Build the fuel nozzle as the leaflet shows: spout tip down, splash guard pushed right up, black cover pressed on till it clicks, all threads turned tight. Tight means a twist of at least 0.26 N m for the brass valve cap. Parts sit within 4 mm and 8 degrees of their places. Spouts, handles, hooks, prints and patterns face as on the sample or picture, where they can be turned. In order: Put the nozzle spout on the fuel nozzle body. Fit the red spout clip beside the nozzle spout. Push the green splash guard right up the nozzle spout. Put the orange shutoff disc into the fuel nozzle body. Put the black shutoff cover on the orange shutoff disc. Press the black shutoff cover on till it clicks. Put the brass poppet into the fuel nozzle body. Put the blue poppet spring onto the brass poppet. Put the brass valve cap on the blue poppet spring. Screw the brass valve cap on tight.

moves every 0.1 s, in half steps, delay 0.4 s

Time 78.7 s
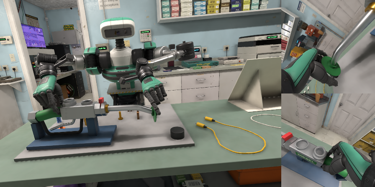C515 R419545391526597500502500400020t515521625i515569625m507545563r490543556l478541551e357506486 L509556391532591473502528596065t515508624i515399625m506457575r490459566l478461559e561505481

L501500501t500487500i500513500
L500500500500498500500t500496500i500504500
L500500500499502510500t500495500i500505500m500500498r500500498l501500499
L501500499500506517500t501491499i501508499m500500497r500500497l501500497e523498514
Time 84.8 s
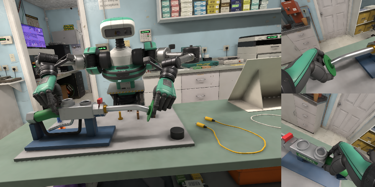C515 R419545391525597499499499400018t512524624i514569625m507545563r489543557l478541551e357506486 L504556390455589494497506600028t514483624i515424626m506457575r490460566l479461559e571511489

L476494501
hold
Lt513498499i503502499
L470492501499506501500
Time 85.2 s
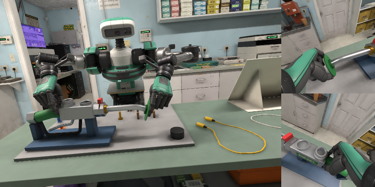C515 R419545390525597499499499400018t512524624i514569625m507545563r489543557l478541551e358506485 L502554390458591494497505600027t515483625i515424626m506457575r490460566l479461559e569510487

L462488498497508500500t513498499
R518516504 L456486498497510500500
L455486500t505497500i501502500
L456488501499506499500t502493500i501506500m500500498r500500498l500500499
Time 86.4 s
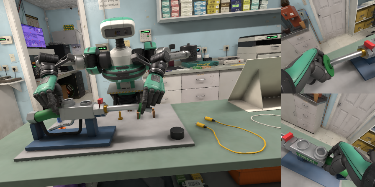C515 R420545391525597499499499400018t512524624i514569625m507545563r489543557l478541551e358506485 L495551389464593494501507600024t506479623i514424625m506457570r490460562l479460556e565508484

L473494501499500496500i502502500m500500503r500500502l500500502
L467492501497498489500t509500501r500500502l500501503
L459490501499498482500t509500501m500500502r500500502e469474480
L455490502497498477500m500500502r500500502
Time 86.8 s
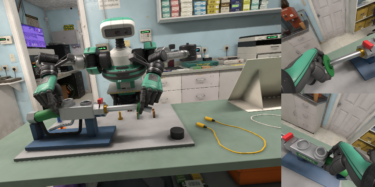C515 R420545391525597499499499400018t512524624i514569625m507545563r489543557l478541551e358506486 L494551389465593494501507600025t506480623i514424625m506456568r490459560l478460554e565508484

L452492502497500477500l501500501
L450494504499500479500r500500501
L453496504499502482500m500500501
L453498504500502486500r500500501
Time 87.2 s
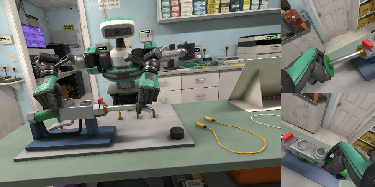C515 R419545391525597499499499400018t512524624i514569625m507545563r489543557l478541551e358506486 L492551389476597492498507600026t506481623i514424625m506457571r490459563l478461557e561504481

L456498504500502492500l500500501
L456496504
L463496503
hold
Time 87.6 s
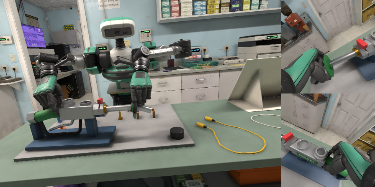C515 R419545391525597499499499400018t512524624i514570625m507545563r489543557l478541551e358506486 L488551390489599492498508600026t506481623i514424625m506457572r490459564l479461558e555502477

hold
L462498501
L449498500501504501500
L439498501503504503500
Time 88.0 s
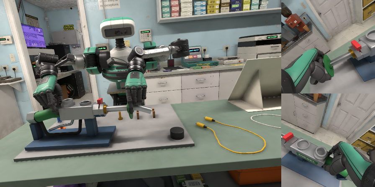C515 R419545391525597499499499400018t512524624i514570625m507545563r489543557l478541551e358506486 L486551390491599492498508600026t506481623i514424625m506457572r490459565l479461559e552502476

L438498502506504503500
L436498504506504503500
L435498505504504501500e456492484
L438498505504502501500
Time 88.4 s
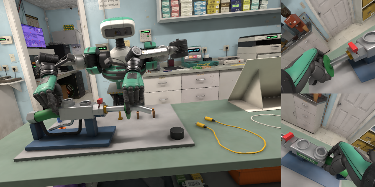C515 R419545391525597499499499400018t512524624i514570625m507545563r489543557l478541551e358506486 L481551389491599493498507600026t505481623i514424625m506457572r490459565l479461559e549502474

R524516504 L438498505
L442498504
L446500505
L452500505
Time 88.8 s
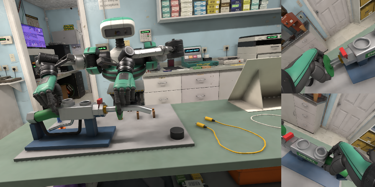C515 R419545391525597499499499400018t512524624i514570625m507545563r489543557l478541551e358506486 L474551390490599497498503600026t505481623i514424625m506457572r490459565l479461559e542501472

L456500504
L465500504
hold
hold
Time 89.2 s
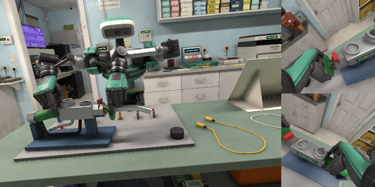C515 R419545391525597499499499400018t512524624i514570625m507545563r489543557l478541551e358506486 L467551390490599497498502600026t505481623i514424625m506457572r490459565l479461559e537501470

R517512503t505529490i506470489r500500499 L490496501t510501501i502501500m500500501
R511506500t502510498i502489498 L507488501500502500500t510505502i502497501
R508504500t499500500i499500500r500500501 L520464500t508512502i501490501m500500501r500500501l500500501
R506500500t496499500i496501500r500500501 L530436502t508516501i501485500m500500501e517466509
R499500501t498499500i499502500 L548426512500498497500t505514499i500488499
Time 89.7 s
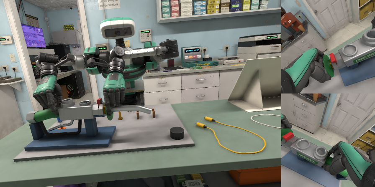C515 R419545391525597499498499400018t512524624i514570625m507545563r489543557l478541551e357506486 L466551390490599497497502600026t505481623i514424625m506457572r490459565l479461559e537501470

R497496500t499499500i500502500 L566436527t502508499
R494480500500502500500t500494500i500505500m500500502r500500501l500499501 L585468540501498496500
R489460503499506501500t501490500i501511500m500499506r500500502l501498503 L597498550503500494500t500501500
R480446514499518504500t502490500i501510500r500497504l500498505e489472514 L604516557503500494500e596506555
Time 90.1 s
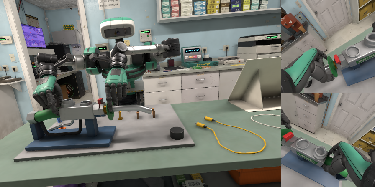C515 R419545390526597500501500400022t513522624i514572626m507545563r490543557l478541551e358506486 L471542390490599497498503600045t514494625i515412626m506457574r490459566l479461559e542496472

R473446527500532506500i501505500m500500506r500499504 L606518559503500494500e589504559
R469464542501548507500m500500506l500500502 L604520557503500494500
R467486552503560509500t501499500r500500502l501500502 L603518556501500493500
R466500556504566510500r500500502 L599520555503500494500
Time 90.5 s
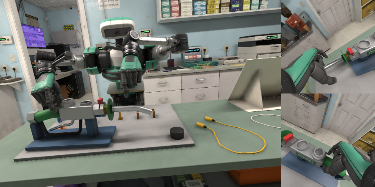C515 R418541391525597499498500400033t513514624i514581626m507544567r490543559l479540553e357503487 L488537399493600498497502600052t515500624i515408625m506457574r490459566l478461560e559496481

R467502555506568509500r500500502l501500502 L591518550503500494500
R470508552507570510500r500500502l500500502 L572514539
R476520546508570509500e519488482 L548510526501500496500
R483538534510568507500e531490469 L523506514
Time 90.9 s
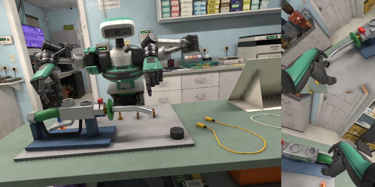C515 R411534399519598492464499407038t515510624i515583626m507544573r490541563l478539557e353499491 L509541410497600498497502600052t515500624i515408625m506457574r490459566l478461560e575498495

R486554523511568506500r500499501
R489564517511570506500 L500500500
R491566517510570504500r500499501e546508458
R491564517511568503500e546494464
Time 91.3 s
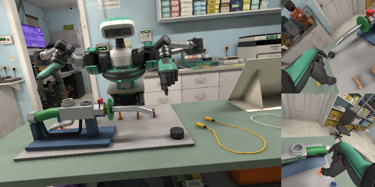C515 R405537409510599488425500434038t515510624i515583626m507544574r490541565l478539559e356498488 L522543418500600499498501600052t515500624i515408625m506457574r490459566l478461560e582501504

R491562517510568501500e547484468
R491560517510566501500e545484472
R491554514510560501500e545484475 Le499490501
R491544511508546500500e538488479
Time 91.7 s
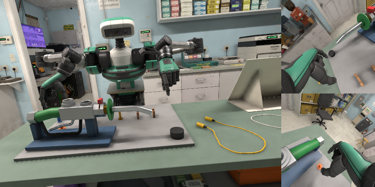C515 R402549413502600492403501477038t515510624i515583626m507544574r490540566l478539559e365499480 L522544418500600500498500600052t515500624i515408625m506457574r490459566l478461560e582501504

R494526506504532499500
R497514506503516500500
R500504503
R501500501500500500500
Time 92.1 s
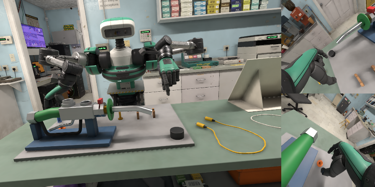C515 R400561416500600499402500521038t515510624i515583626m507544574r490540566l478539559e374496475 L522543418500600500498500600052t515500624i515408625m506457574r490459566l478461560e582500504

hold
R500500500
hold
hold
